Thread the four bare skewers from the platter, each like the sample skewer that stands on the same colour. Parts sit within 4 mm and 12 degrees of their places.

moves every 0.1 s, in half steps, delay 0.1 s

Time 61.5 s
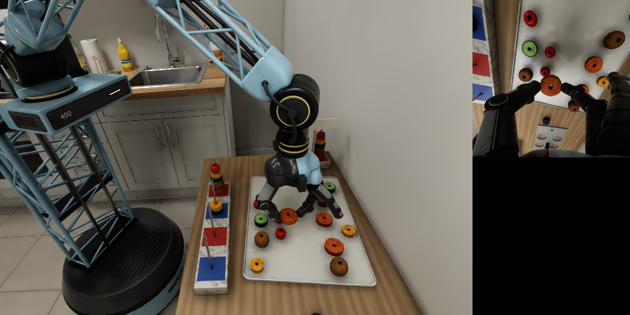C534 R521609351501600500599499513037t500468675i530605671m500528677r470605672e435469381

R412440538501508503500i500491504e438412521
R409446540501508503500
R404454540502510501500i500495502r500495502
R401460540503510502500
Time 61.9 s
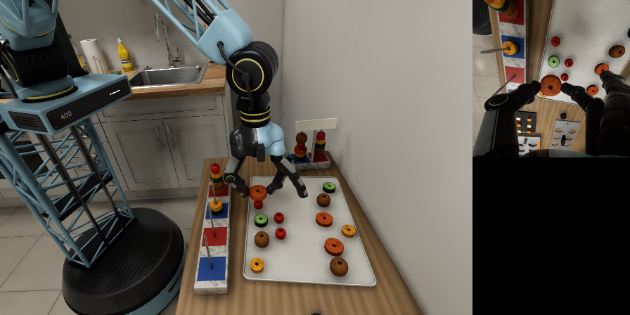C534 R505599359501600499600499508037t500468675i530596675m500528677r470599674e421450387

R402472543502508504500
R407482539501508503500
R428494529
R453498520501504503500
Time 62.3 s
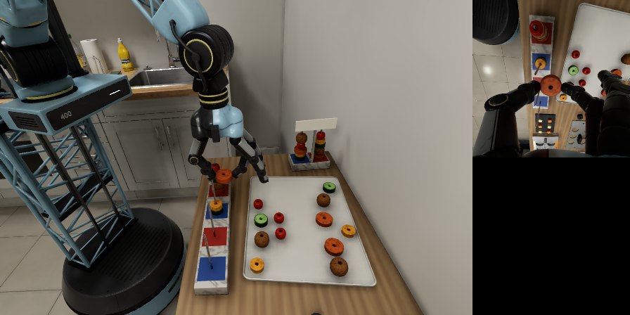C534 R483593368501600499600499501037t500468675i530595676m500528677r470595676e410438393

R477502509
hold
R499500502502500501500
hold
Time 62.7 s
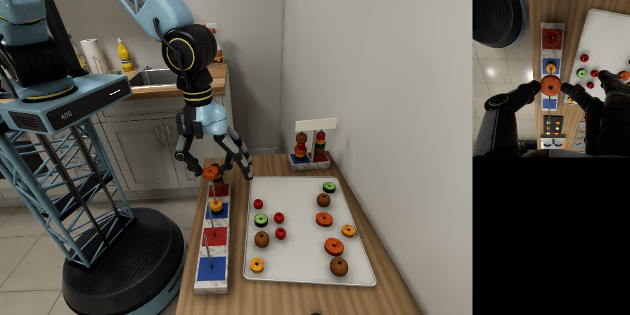C534 R481594369500600500600500500037t500468675i530595676m500528677r470595676e409437394

R500502500
R500504500
R501510498
R500518500
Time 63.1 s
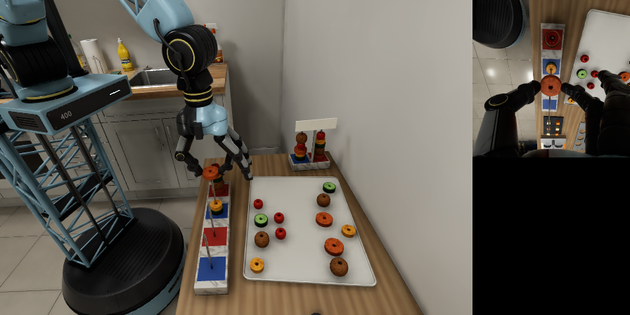C534 R481595369500600500600500500037t500468675i530595676m500528677r470595676e410438393

R500526500
R500540500
R500556500
R498568499
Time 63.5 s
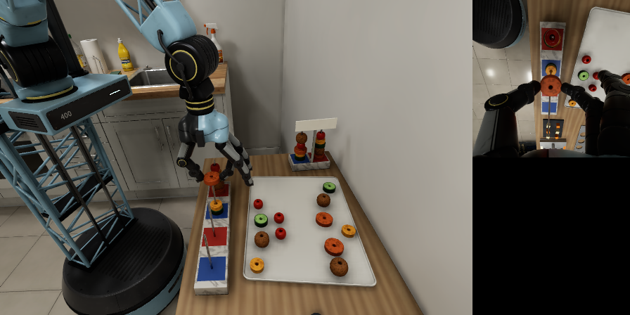C534 R481602369500600500600500500037t500468675i530595676m500528677r470595676e414443391

R498572499
R500564500
R499550502
R499526502
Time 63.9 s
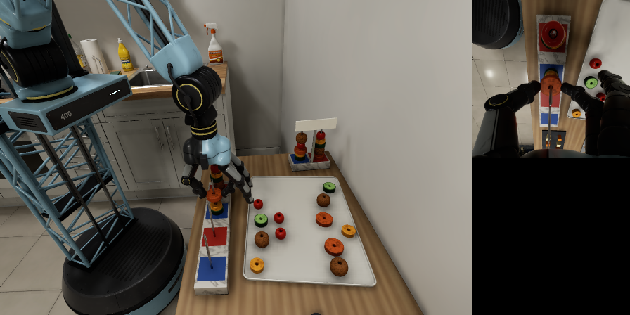C534 R481616369500600501600500500037t500468675i530595676m500528677r470595676e422450388

hold
hold
hold
R500504500t500506499m500492498
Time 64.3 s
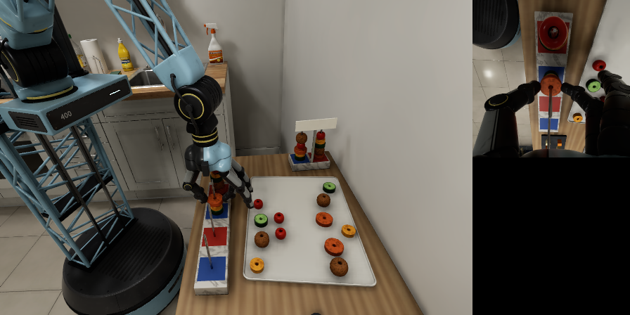C534 R481618369500600500600500500037t500468675i530595676m500528677r470595676e422451388

R500508500t500502500m500497500
Rt500499500m500501500
hold
Rt500499500
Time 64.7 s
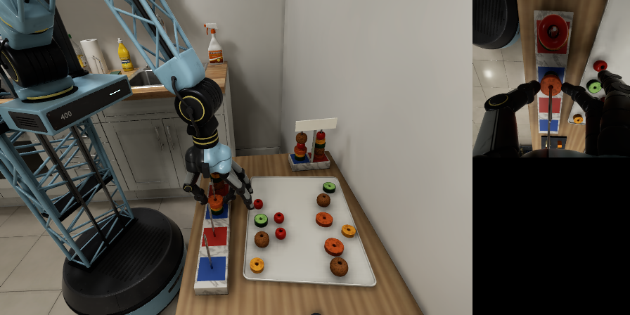C534 R481619369500600500600500500040t500467676i530595676m500530678r470595676e423452388

R500494500t500499500m500501500
R500476500t500497500m500503500
R500452500t500495500m500504500
R498422499t500497500i500511494m500504500r500511494
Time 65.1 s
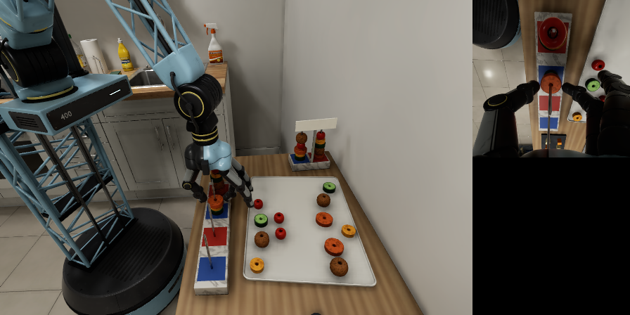C534 R481614369500600500600500500045t500464676i530595676m500532678r470595676e420448389

R504400498500502500500t500498500i500520489m500503500r500517491
R519394496500512500500i500520488m500502500r500517490
R544410495500524500500i500517488r500515490
R573458491502532501500i500511491r500513490
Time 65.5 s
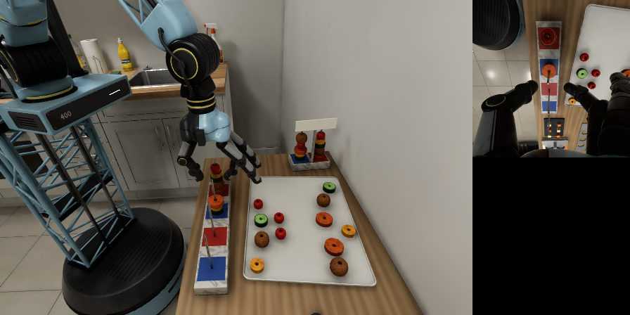C534 R487592368501600500599499488050t500462676i530618662m500535678r470616664e411439395

R597506488501536503500i500508494r500510492
R604544485501538503500r500506495
R599560489500540500500i500502499
R588570487498540499500r500502499
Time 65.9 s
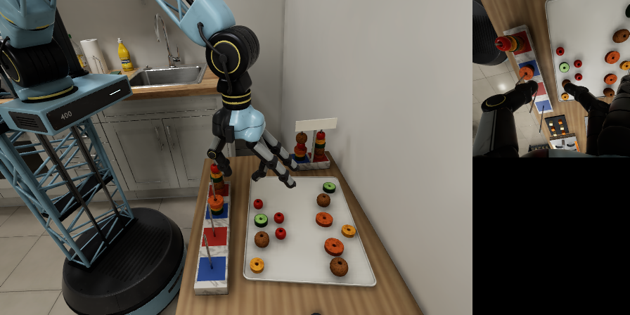C534 R507601365499600501592501460050t500462676i530624657m500536678r470624657e427451395

R583578488498538499500
R576588490499538497500i500501499
R564592490498536496500i500502498
R543578493497528498500e547568498
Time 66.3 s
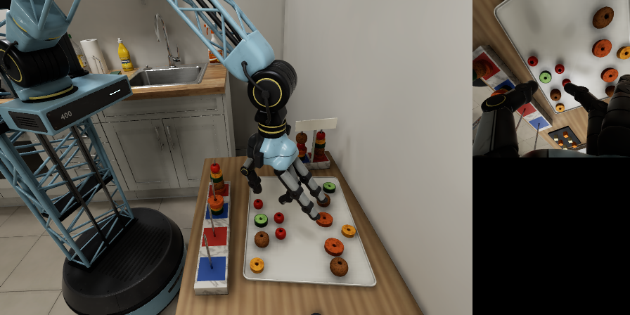C534 R521616363499600501580501440050t500462676i530623659m500536678r470625657e442469395

R523560498498518499500e529548496
R508532498
R501512498499502497500
hold
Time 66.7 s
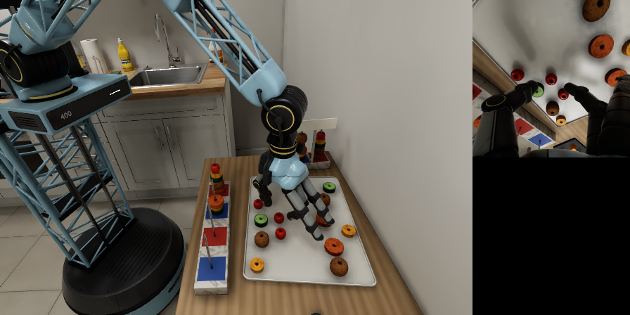C534 R524624363499600501574501433050t500462676i530623659m500536678r470625657e447476394

hold
R500526500t500502500i500502498m500499500
R499548502t500505500m500495500
R499548502t500508500m500492500
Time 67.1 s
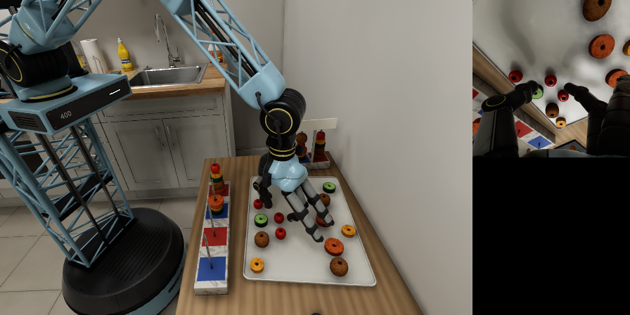C534 R524631363500600501574501433045t500465676i530622659m500533678r470625657e448479394

R502528501t500510500m500490500
R500512500t500512500m500489500
Rt500511500m500489500
Rt500503499i500502498m500496499
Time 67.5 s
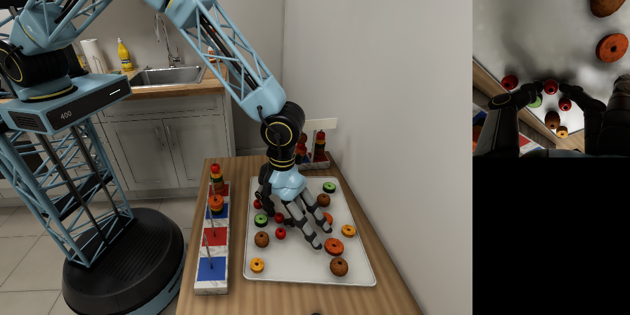C534 R524633363500600500574500433025t500475676i530622660m500523678r470625657e449481393

Rt500504498i500499501m500492497r500496503
R497488501500498500500t500506497i500495504m500489495r500492507
R494466501500492500500i500492506m500489496r500493506
R482436502500482500500t500507498i500491507m500489497r500492506
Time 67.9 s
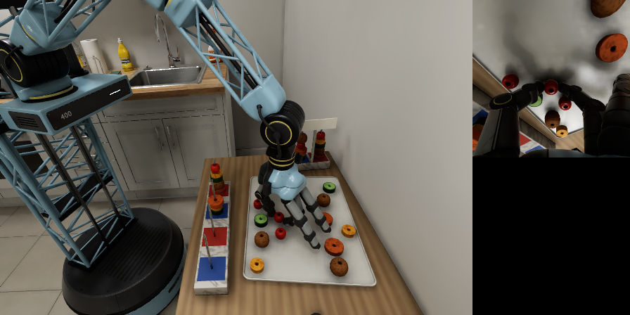C534 R524630363500600500576500435024t500475675i530616664m500522677r470619662e448479393

R463416505500472500500i500492506r500492506
R448408506500466500500i500492505r500492506
R437412508500464500500i500497502r500492505
R428420510502464501500i500497502r500494504
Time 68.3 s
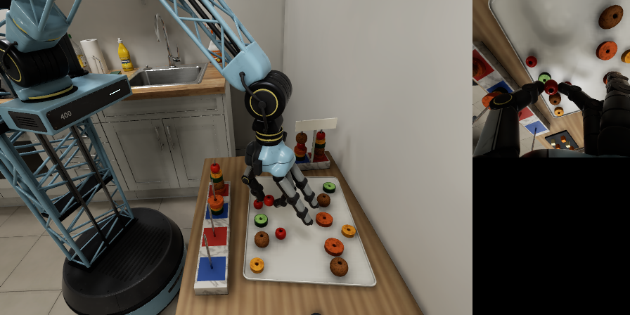C534 R514612364501600500589499454024t500475675i530607670m500522678r470609670e436462393

R423426511501462503500i500496502
R418432511501462503500i500497502r500496502
R415438513501462503500i500498501r500497501
R407450513502464501500i500497501r500498501
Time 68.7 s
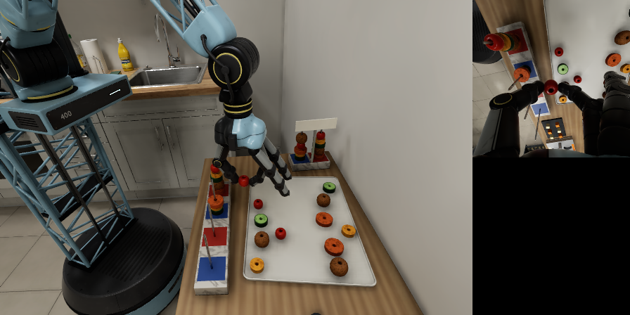C534 R497597367501600499598499481024t500475675i530605672m500522678r470603673e420446394

R407464513502468501500i500498501r500496502
R427486509502476504500i500497501r500495502
R455504506502484504500i500496502r500496502
R479510503r500497501
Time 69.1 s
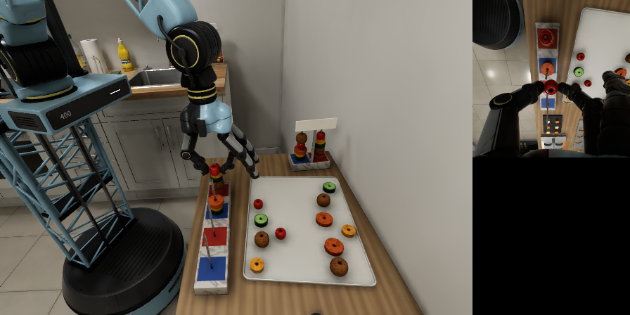C534 R482594369500600500600500500023t500475675i530600674m500522678r470598675e409438394

Ri500496502r500496501
hold
hold
R500504500
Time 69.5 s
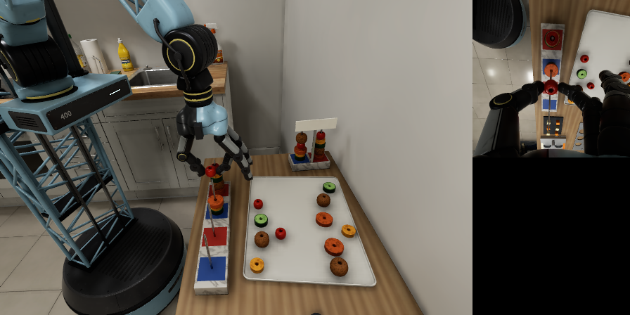C534 R481594369500600500600500500023t500475675i530597676m500522678r470594676e409438394

R498508499
R498516499
R500528500
R500552500
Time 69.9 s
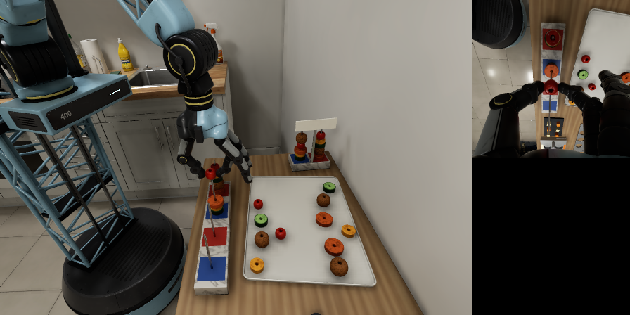C534 R481599369500600501600500500023t500475675i530597676m500522678r470594676e411439393

R500574500
R498578499
R500566500
R499536502
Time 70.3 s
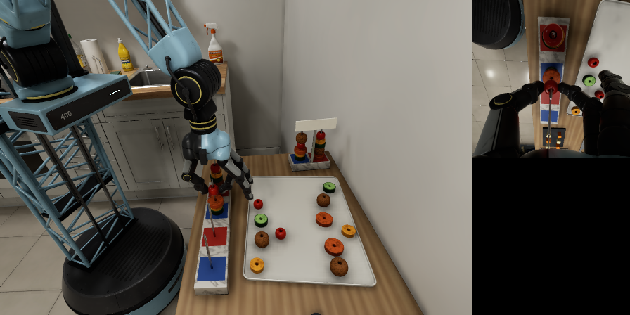C534 R481613369499600501600501500023t500475675i530597676m500522678r470594676e420448389

R499512502
hold
hold
R500504500t500505499i500499500m500492498
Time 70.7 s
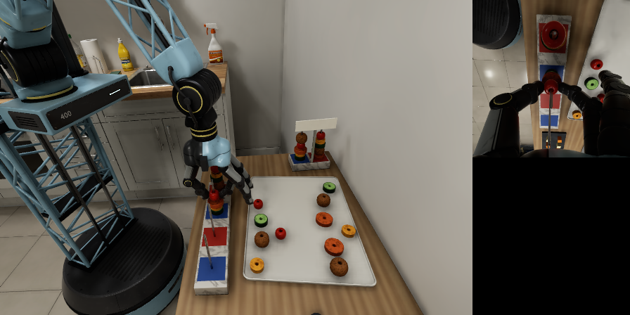C534 R481614369500600501600500500024t500475675i530596676m500522678r470594676e420449388

R500506500t500502499m500497499
R500506500t500499500i500501500m500501500
Ri500501500
R500498500t500499500
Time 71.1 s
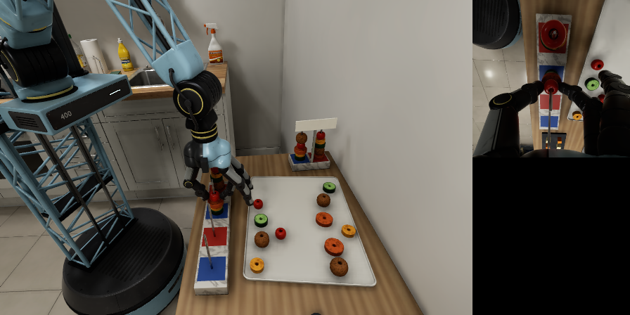C534 R481615369500600501600500500027t500474675i530597676m500524678r470594676e421449388

R500494500t500499500m500501500
R500478500t500497500i500502499m500503500r500502499
R500458500t500493500i500510494m500507500r500511495
R500424500t500490500i500516491m500510500r500520489
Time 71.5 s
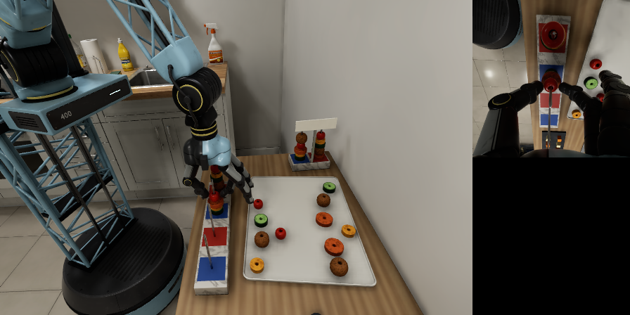C534 R481611369500600500600500500033t500471676i530600674m500527678r470598674e418446389

R506404499500504500500t500488500i500520487m500511500
R534410503500516500500i500515490m500509500r500515490
R569436508500528500500i500510492r500511492
R596478511499536502500t500497500i500507494r500509493
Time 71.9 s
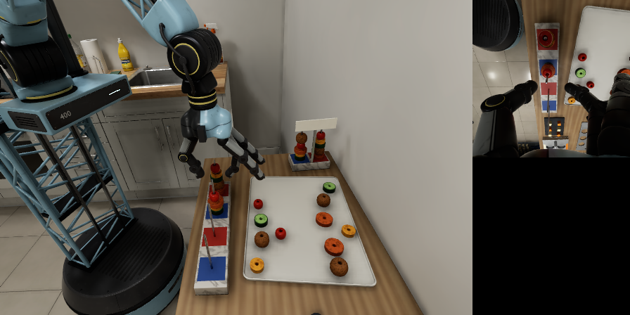C534 R490592370501600500599499486055t500460676i530620661m500539678r470620661e413439396

R608512511499538502500e568548509
R608534511500538500500r500503497e578562506
R606540510501540498500
R600544511499540497500i500501499
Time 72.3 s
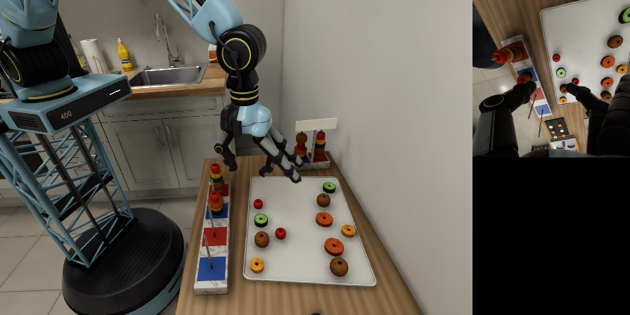C534 R510598372499600501592501461057t500459676i530624658m500539678r470624658e429451398

R598548512498538499500
R597552509498538499500
R597554509499540497500
R599554510499540497500
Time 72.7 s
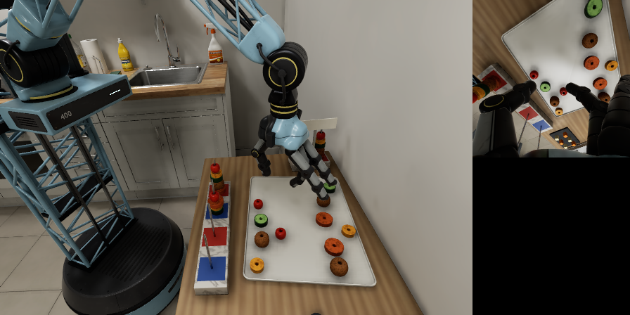C534 R531608374499600501577501436057t500459676i530623658m500539678r470624657e445468402

R599556510498538499500i500502498
R600556511497536498500
R594554510498534496500
R575540509499526497500
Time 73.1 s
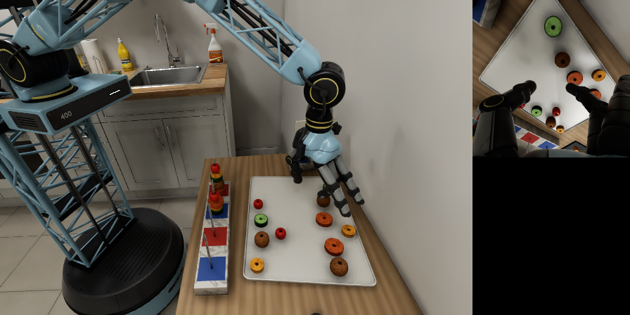C534 R551620376499600501557501418057t500459676i530623659m500539678r470624657e458490406

R552528505499516497500
R528514502499508497500
hold
hold
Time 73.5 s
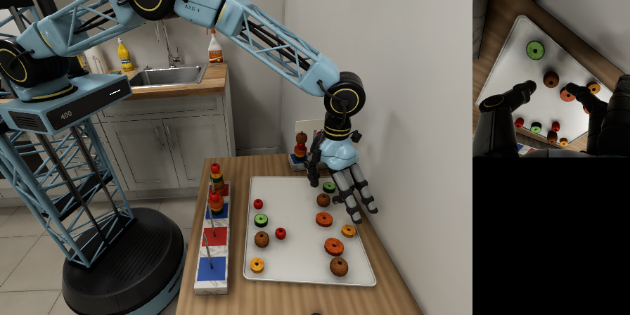C534 R559623377499600501550501413057t500459676i530623659m500539678r470624657e462500408

R498498499
hold
hold
R500524500t500503500i500502498m500496500
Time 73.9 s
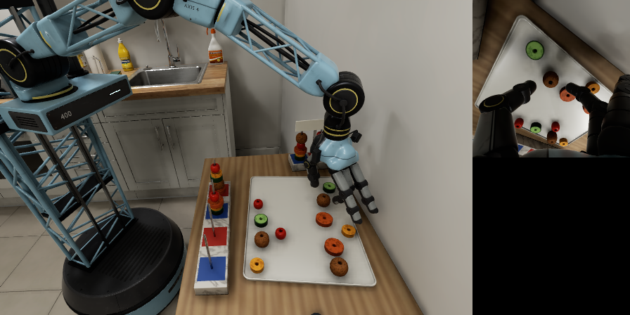C534 R558623377500600501550500413057t500459676i530623659m500539678r470624657e462499408

R500548500t500507500m500493500
R499550502t500510500m500490500
R498530499t500511500m500489500
R498510499t500512500m500489500
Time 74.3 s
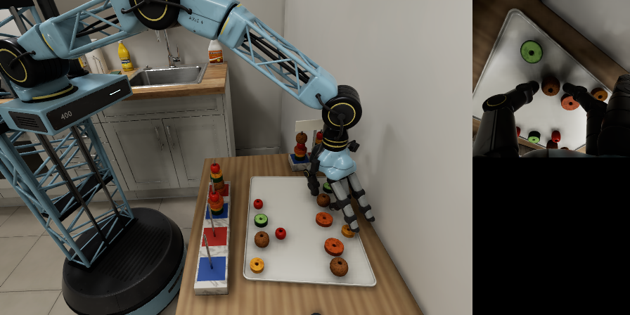C534 R558632377500600501550501413039t500467676i530622659m500529678r470624657e463505407

Rt500502500i500502498m500496499r500499501
Rt500504499i500499500m500493498r500496504
R500498500t500506498i500495504m500488496r500493506
R497484501498498499500i500493505m500489497r500492506
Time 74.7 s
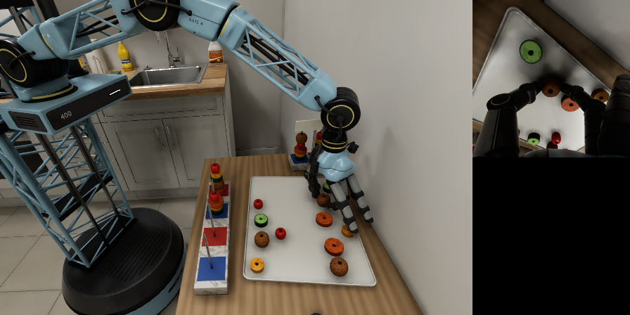C534 R558632377500600501550501413032t500470676i530617664m500526678r470621660e463505407

R491466499498494499500t500508498i500494504m500488497r500492506
R469440496500486500500i500496503r500492506
R444426494502478501500t500509498r500492505
R423422492500472500500i500501499r500492505
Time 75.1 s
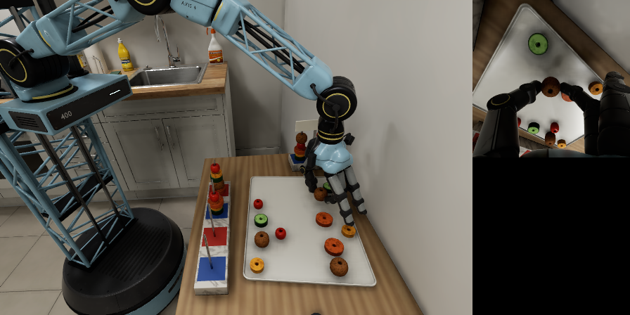C534 R552621376501600500558500419031t500471676i530608670m500525678r470611668e458491406

R410430491500470500500r500492505
R404440489501470503500t500508498m500488496r500492505
R401444487501468503500r500492505
R398448490501466503500r500493504
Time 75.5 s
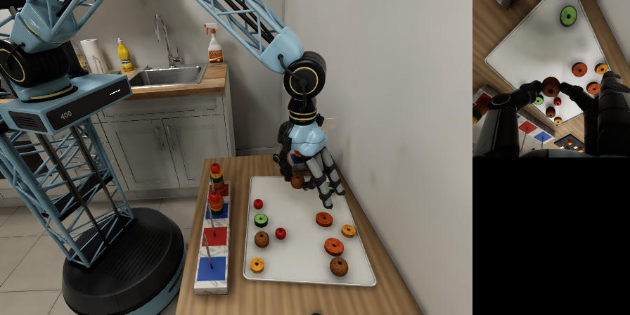C534 R530607374501600499577499436031t500471676i530603673m500525678r470600674e445468404

R396452491501468503500
R394456490502468504500
R393460487503468502500e424432474
R392464486502468501500e423436475
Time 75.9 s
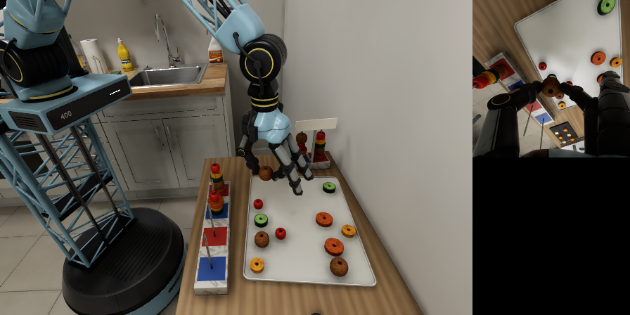C534 R510599372501600500589499454031t500471676i530603673m500525678r470597676e430451400

R391466487501470503500e424440481
R394472490501472503500
R400480489501474503500
R420492490501480503500
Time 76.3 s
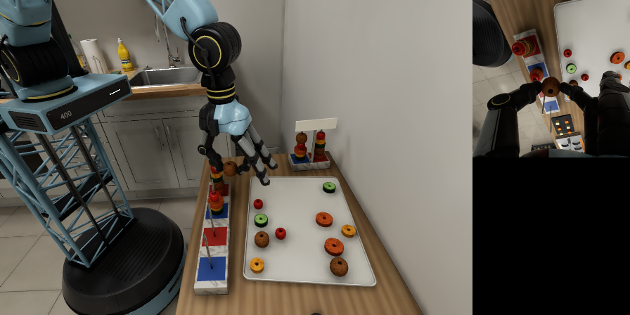C534 R485593369501600500597499476031t500471676i530603673m500525678r470597676e414439397

R448500495502488501500
R477502499
hold
R500500500501500503500
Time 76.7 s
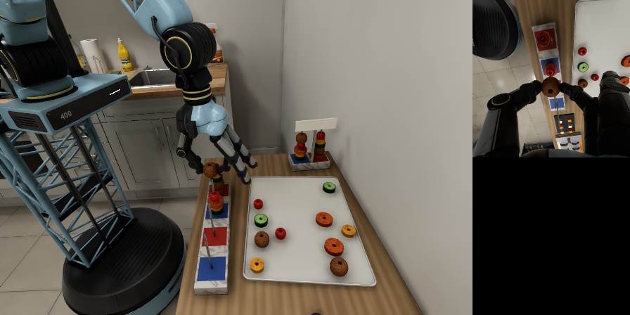C534 R481593369501600500598499479031t500471676i530603673m500525678r470597676e409437396

hold
hold
R498504499
R498508499
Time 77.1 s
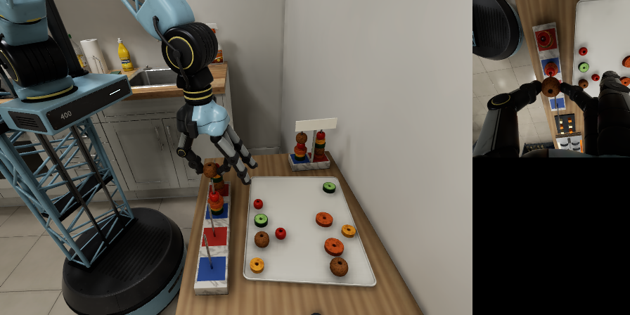C534 R481593369500600500598500479031t500471676i530603673m500525678r470597676e410437396

R498518499
R500526500
R500538500
R500546500
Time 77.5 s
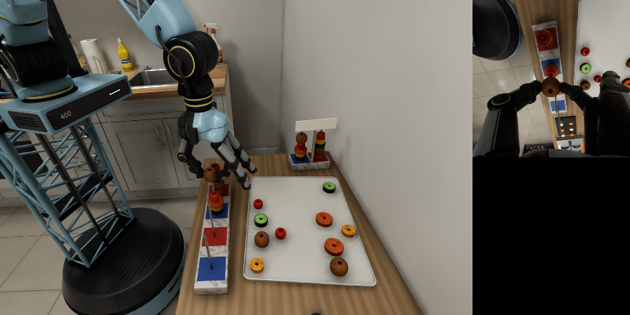C534 R481599369500600500598500479031t500471676i530603673m500525678r470597676e413440394

R500548500
R500542500
R499524502
hold
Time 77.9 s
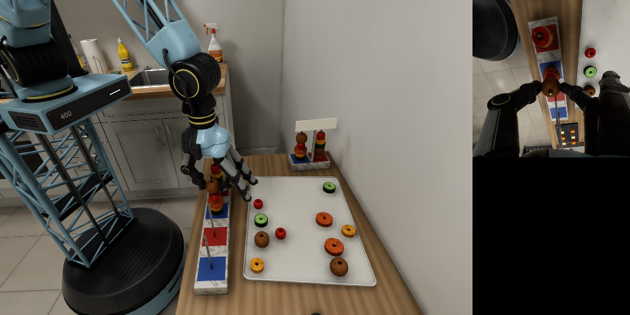C534 R481607369500600501598501479031t500471676i530603673m500525678r470597676e418444392

R500498500
hold
R500502500t500506498i500504498m500491497
R500504500t500502499i500501499m500497499
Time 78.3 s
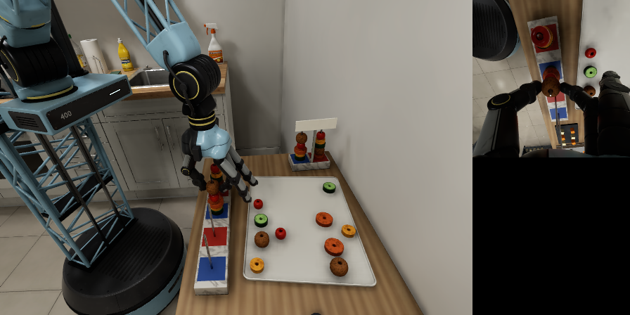C534 R481607369500600500598500479031t500471676i530604673m500526678r470597676e418444392

R500506500t500499500i500499500m500501500
Ri500499501
Rt500499500i500496502
Rt500499500m500501500
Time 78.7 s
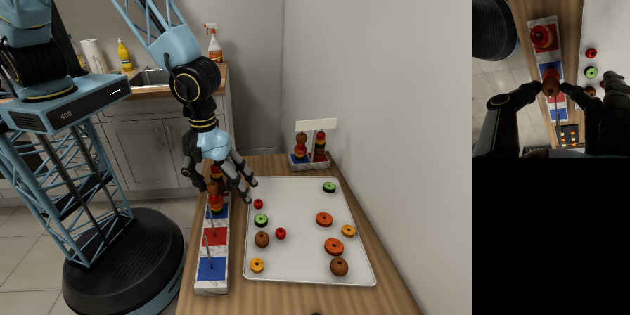C534 R481608369500600500598500479034t500470676i530603673m500527678r470597676e418445392

R500496500t500497500i500501500m500503500r500503498
R500484500t500493500i500509495m500508500r500512494
R500464500t500491500i500516489m500509500r500517490
R507436497500504500500t500489500i500511492m500510500r500515490
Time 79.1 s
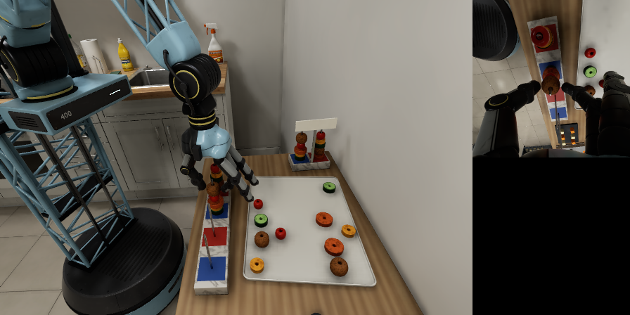C534 R481605369500600500598500479047t500464676i530609670m500534678r470609670e416443393

R520420492500508500500i500513490m500508500r500508494
R552440479500514500500i500513490r500508494
R581474468500518500500i500510492
R599510460502522501500i500505496
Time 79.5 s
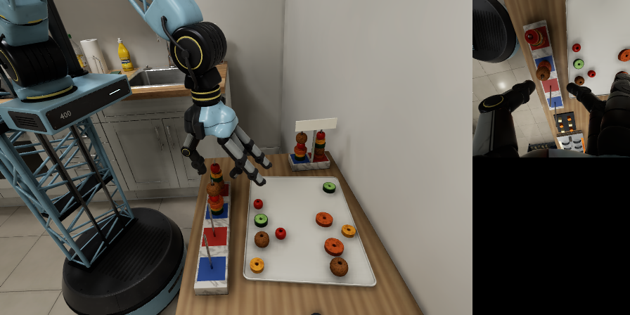C534 R490592365500600500595500470061t500457676i530621661m500541678r470617664e415441395

R599528460500522500500i500504496r500505496
R596538460498522499500r500505495
R596544463498522499500i500504497r500505495
R595550462498524499500i500503497r500505496
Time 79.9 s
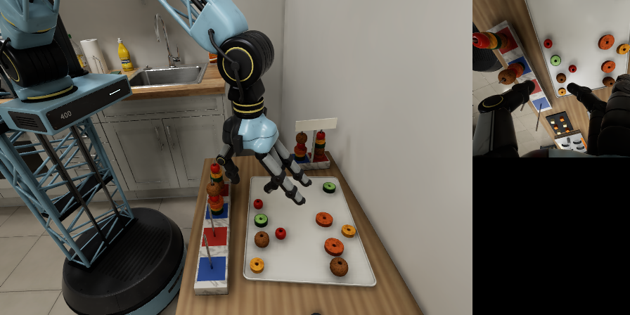C534 R513601355499600501588501453062t500456676i530623659m500542678r470619662e430456391

R592552463498524499500i500503497r500505496
R589552463499524497500
R591554464499522497500r500503497
R588554465497522498500
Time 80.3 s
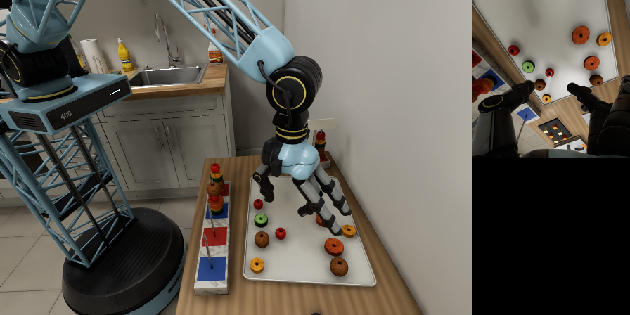C534 R530610348499600501580502440062t500456676i530624657m500542678r470624658e444477388

R587554467497522498500
R580548469498518496500
R573546469499516497500
R561538473499514497500
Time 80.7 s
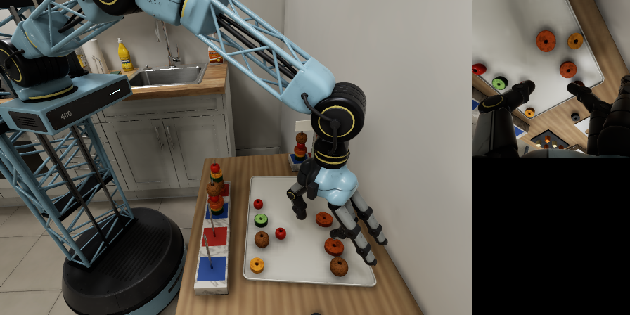C534 R547620342499600501571501429062t500456676i530624657m500542678r470624657e454501387

R547528480498510499500
R530516487497506498500
hold
R503502499499500497500
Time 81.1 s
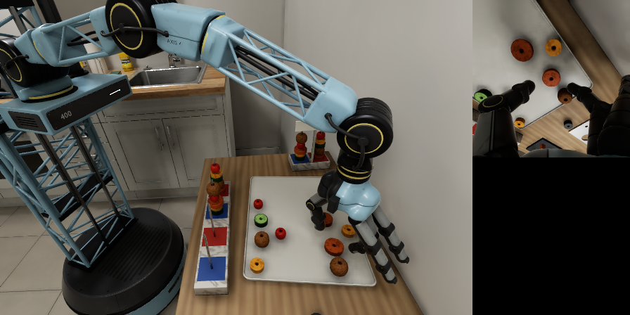C534 R554624339499600500567501426062t500456676i530624657m500542678r470624657e457514386

hold
hold
R502526501t500503500m500496500
R500548500t500507500m500493500
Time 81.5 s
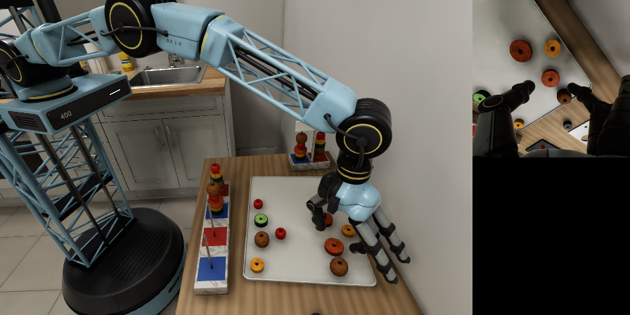C534 R554626339500600500567500426061t500457676i530625657m500541678r470624657e457515386

R500550500t500510500m500490500
R500530500t500512500m500489500
R499514502t500512500m500489500
R499508502t500504499i500499501m500495499r500499501
